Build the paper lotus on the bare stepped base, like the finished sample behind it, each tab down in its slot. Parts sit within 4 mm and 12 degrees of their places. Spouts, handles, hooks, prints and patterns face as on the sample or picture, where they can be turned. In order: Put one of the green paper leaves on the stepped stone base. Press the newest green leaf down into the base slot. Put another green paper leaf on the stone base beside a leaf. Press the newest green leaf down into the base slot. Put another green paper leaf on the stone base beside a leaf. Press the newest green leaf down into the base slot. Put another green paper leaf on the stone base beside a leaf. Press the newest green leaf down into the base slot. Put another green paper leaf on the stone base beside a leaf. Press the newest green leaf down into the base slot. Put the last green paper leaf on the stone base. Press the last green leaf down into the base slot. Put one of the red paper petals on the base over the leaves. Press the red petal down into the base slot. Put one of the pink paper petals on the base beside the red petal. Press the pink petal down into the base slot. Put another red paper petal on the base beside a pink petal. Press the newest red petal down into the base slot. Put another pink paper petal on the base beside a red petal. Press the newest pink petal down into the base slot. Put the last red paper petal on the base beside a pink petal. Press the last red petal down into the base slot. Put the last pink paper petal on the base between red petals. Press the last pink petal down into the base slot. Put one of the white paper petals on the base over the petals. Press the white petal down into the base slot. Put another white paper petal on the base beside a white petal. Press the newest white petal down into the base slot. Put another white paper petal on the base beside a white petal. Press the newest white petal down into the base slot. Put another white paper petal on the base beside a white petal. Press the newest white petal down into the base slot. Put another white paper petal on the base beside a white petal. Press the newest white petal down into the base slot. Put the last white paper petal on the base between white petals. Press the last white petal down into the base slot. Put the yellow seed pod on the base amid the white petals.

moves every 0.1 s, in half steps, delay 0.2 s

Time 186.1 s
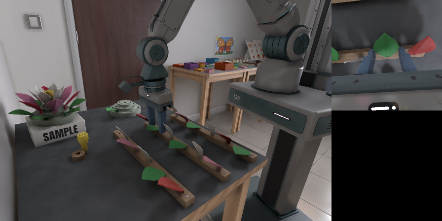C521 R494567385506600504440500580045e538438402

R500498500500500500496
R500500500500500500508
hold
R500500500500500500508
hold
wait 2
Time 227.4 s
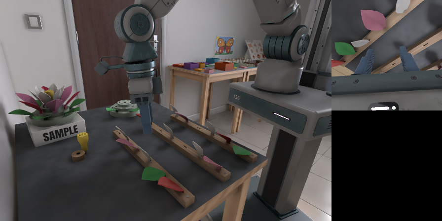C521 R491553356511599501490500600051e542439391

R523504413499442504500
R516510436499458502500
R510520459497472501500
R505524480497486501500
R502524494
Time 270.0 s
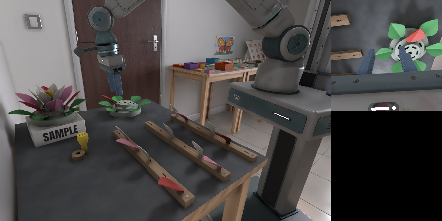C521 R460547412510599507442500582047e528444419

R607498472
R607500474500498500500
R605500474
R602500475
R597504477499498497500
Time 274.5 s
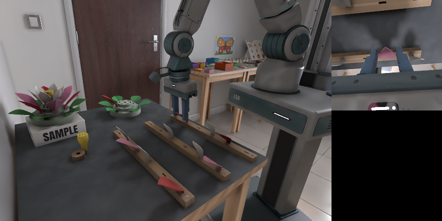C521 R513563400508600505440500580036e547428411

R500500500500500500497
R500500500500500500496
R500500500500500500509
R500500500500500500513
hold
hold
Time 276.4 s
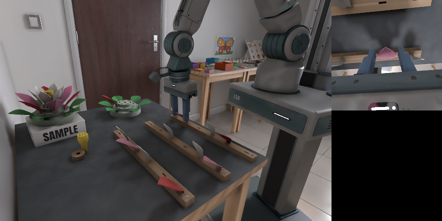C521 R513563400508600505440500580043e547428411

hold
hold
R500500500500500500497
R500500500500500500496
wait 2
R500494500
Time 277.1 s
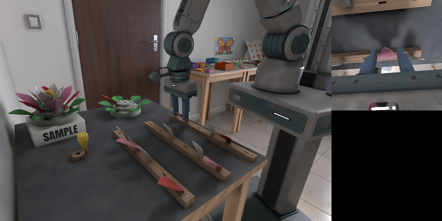C521 R513563400508600505440500580038e547428411

R500486500
R497464501500498500500
R490442505500494500500
R471424511499484502500
R451420519499474502500
R425432526497460503500
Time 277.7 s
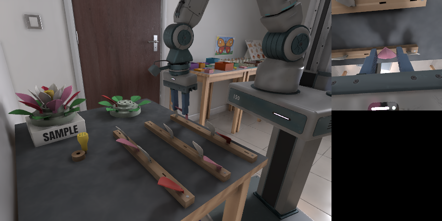C521 R512556400508600505439500579038e552424413

R403452534497448503500
R390476540495440502500
R386494540495436502500
R386504540494436504500
R389510539494438504500
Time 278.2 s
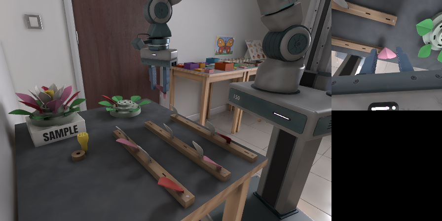C521 R492541407503600505414500550038e552423421

R399522534493444502500
R415534529496452501500
R440544519497466501500
R464546511497480501500
R483538505497490501500
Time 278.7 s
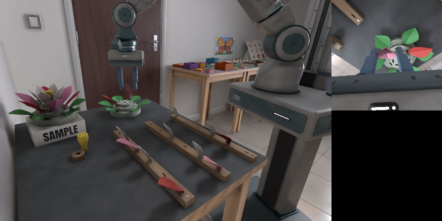C521 R463546417500600500400500497038e533439433

R495528502499496502500
R500514500
R501506498
hold
hold
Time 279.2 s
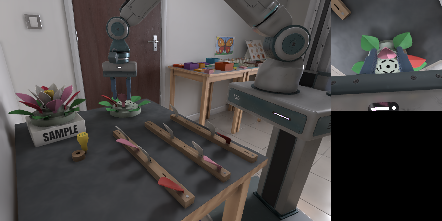C521 R460554418500600499400499490038e529443434

hold
R502502501503500499500
R504506499
R503506499503502499500
R500504500
R500506500
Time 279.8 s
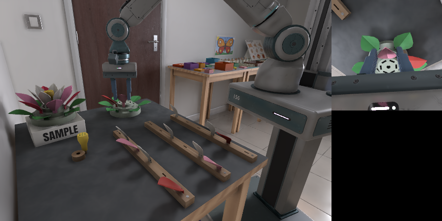C521 R461555417500600500400500491038e529444434

R500508500
R502508501
R500506500
R500506500
R500504500500500500509
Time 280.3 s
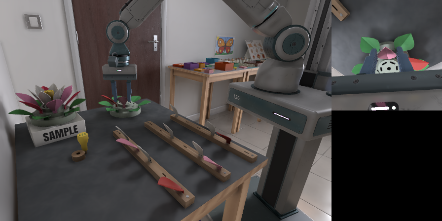C521 R461556417500600501400500492038e528444433

hold
hold
hold
R500498500
R500486500
R502474501
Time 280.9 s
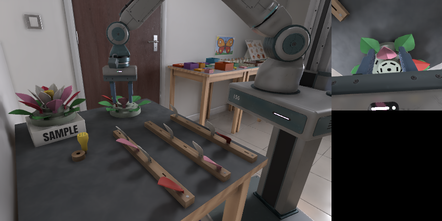C521 R461557417500600501400500492047e528445433

R508464494504500501500
R519464488508500501500
R529472478513498500500
R534486476515498501500
R528498482512500502500
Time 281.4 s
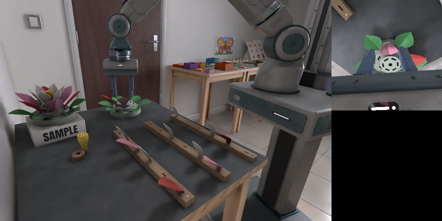C521 R463551416500600503400500492047e531440431

R519502490508500501500
R510502495
hold
R500500500
hold
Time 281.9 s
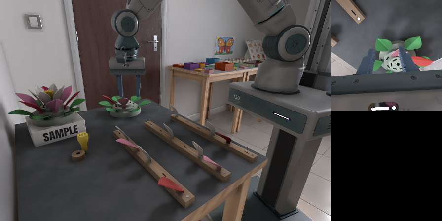C521 R469549412499599512400500491047e535436424

hold
R500504500
R503508499
R502512501
R501512503
R498512506
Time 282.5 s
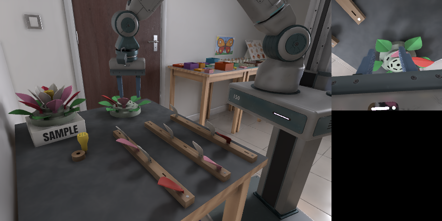C521 R469550412499599512400500491047e535437424

R497512508
hold
R501502504
R501494503
R499484502
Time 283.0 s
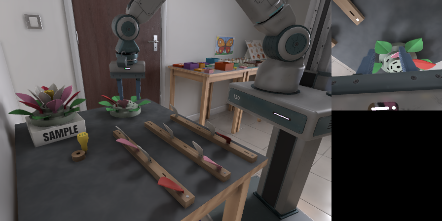C521 R469552413499599512400500491047e534438425

R496472501500506500500
R489466500500514500500
R478476503500528500500
R467492503500542500500
R454500505500558500500
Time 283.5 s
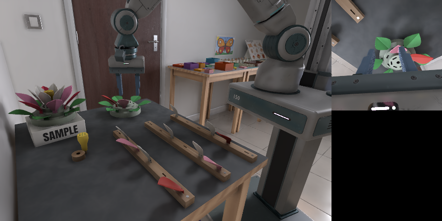C521 R468547413499599512400500495047e535436425

R447502505500568500500
R444500503500572500500
R443502505502572501500
R446502504502566501500
R454502503500558500500
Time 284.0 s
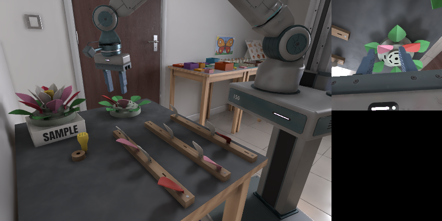C521 R456546414506599510411500545047e528445422

R467502503499544502500
R478504503499528502500
R489510500500514500500
R496516501
R500514500
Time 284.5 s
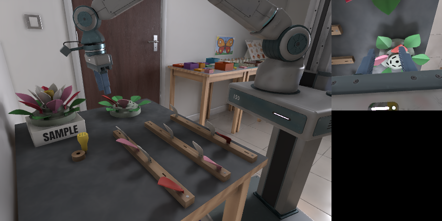C521 R445547415510599507440500580047e520456420

R500506500
hold
hold
R500504500
R501508498
R501512498502500501500
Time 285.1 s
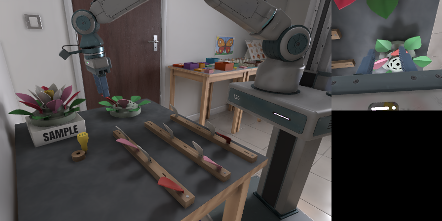C521 R445549415510599507442500582047e519458419

R501510498
R502510501
R503508503
R505508504
hold
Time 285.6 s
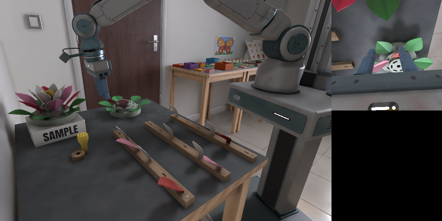C521 R445552415510599508442500581047e519459419

hold
R503504503
hold
hold
R501494503
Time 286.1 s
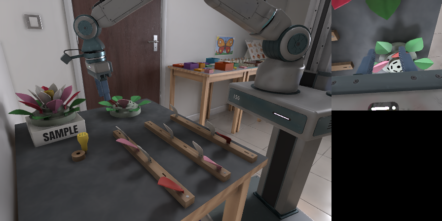C521 R445552415509599508442499581047e519458419

R502484501
R504470499500496500500
R510466497500488500500
R522476497498472499500
R533490497498456499500
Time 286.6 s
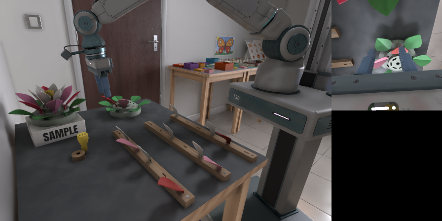C521 R446548415509599508440499580047e520456419

R544498496500442500500
R551498493500432500500
R556498492500428500500
R556498492499428497500
R551500493499434497500
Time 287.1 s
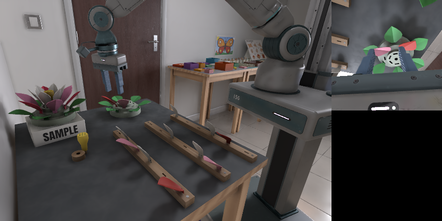C521 R456546414505599511410499544047e527446421

R542500494500442500500
R533502497500456500500
R521504495500472500500
R510512497501486498500
R504516499
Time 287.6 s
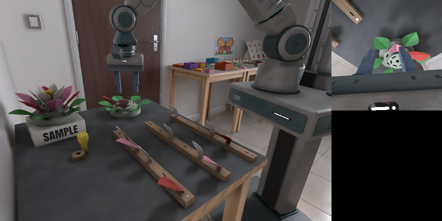C521 R468547413499599512400500494047e535436424

R502514501
hold
R500502500
hold
hold
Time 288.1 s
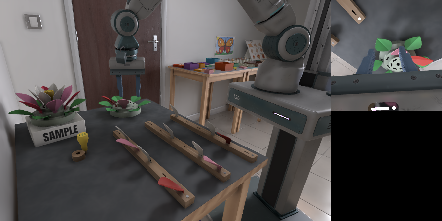C521 R469549412499599512400500491047e535437424

hold
R502508501
R504516501499500502500
R504516501
R499510502
R497506503
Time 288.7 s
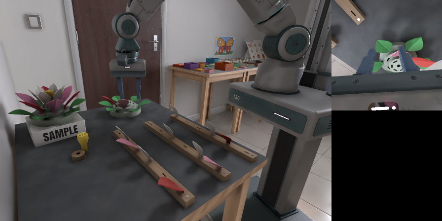C521 R469551413499599512400500491047e534437424

hold
hold
hold
R501496503
R501488503
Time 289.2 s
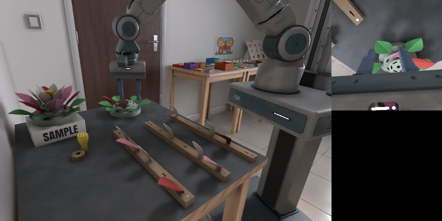C521 R469552413498599512400499491047e534438424

R504476499500502500500
R510470491500504500500
R526476480500512500500
R543488469498518499500
R562496456498526499500
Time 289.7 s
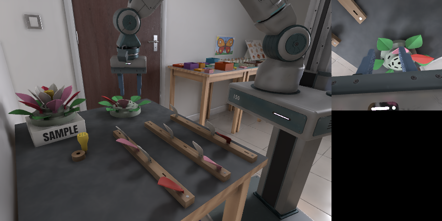C521 R470547412498599512400499493047e536435424

R578500447500532500500
R588500438500536500500
R593498435500538500500
R593498435500538500500
R593500435501538498500
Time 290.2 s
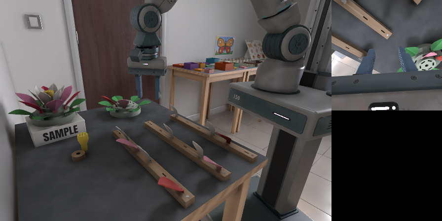C521 R489547399502599511402499520047e545428417

R593500435498540499500
R593500435498540499500
R593498435500538500500
R591500435500538500500
R590500437500538500500
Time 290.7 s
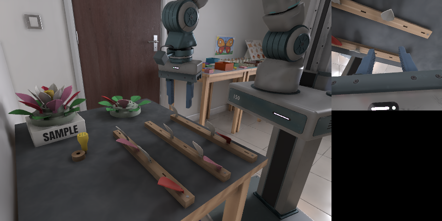C521 R513547382505599509415500552047e557422408

R587504440498536499500
R574512448498532499500
R559522459499526497500
R538530471500516500500
R522534485500508500500
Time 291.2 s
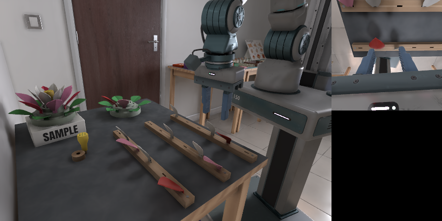C521 R535548367508599507435500576047e566419400

R509530493
R503522499
R500512500
hold
hold
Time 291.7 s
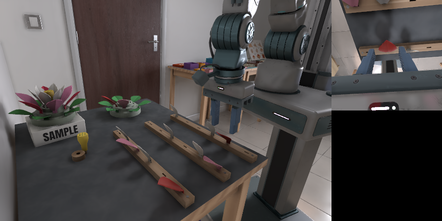C521 R539556364508599507440500580047e564422395

hold
R501508503497502501500
R502516505
R502522507
R501524504499500502500
R501522503
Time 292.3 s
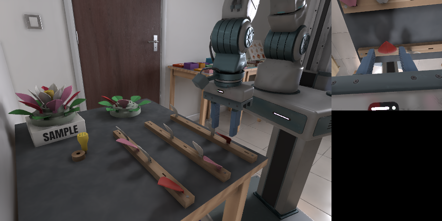C521 R540558365508600505440500580047e563423394

R502520501
R500514500
R500508500
hold
hold
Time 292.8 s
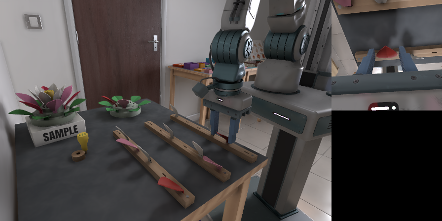C521 R540563365507600505440500580047e560426391

R500500500500500500497
R500500500500500500496
hold
R500500500500500500497
hold
hold
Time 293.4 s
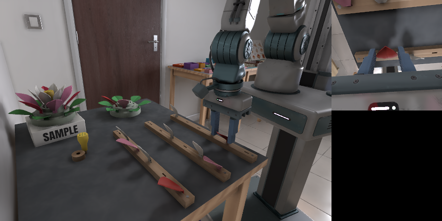C521 R540563365507600505440500580043e560426391

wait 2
R500500500500500500497
R500500500500500500496
R500500500500500500509
R500500500500500500497
hold
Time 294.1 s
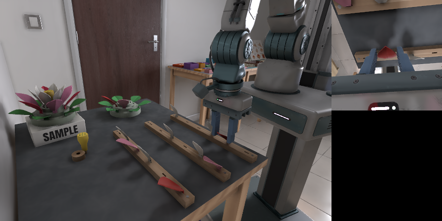C521 R540563365507600505440500580038e560426391

R500500500500500500508
hold
hold
hold
R500500500500500500497
R500500500500500500496
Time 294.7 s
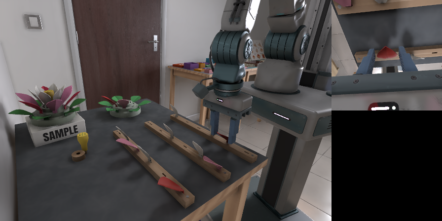C521 R540563365507600505440500580046e560426391

hold
R499500502500500500497
hold
hold
R500500500
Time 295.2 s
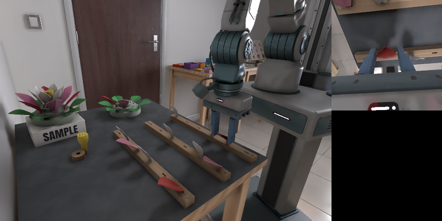C521 R540563365507600505440500580041e560426391

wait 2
R500500500500500500497
R500500500500500500496
R500500500500500500509
R500500500500500500497
hold
R500500500498500499509
hold
